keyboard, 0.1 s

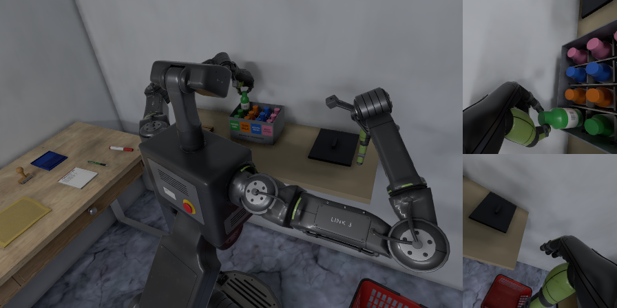R 333 533 670, 0 100 1, 66 -1 75, 96, tips 15 -12 123, 21 106 124, 4 106 125, -13 107 122, -28 104 102. L -4 616 1286, -14 91 39, -94 0 -34, 10, tips 16 -30 124, 16 -65 125, 6 -45 62, -10 -42 56, -22 -42 51. Base. Camera 797, -6 60 80, 99 10 0

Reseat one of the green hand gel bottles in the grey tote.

L> f16 s1 x10
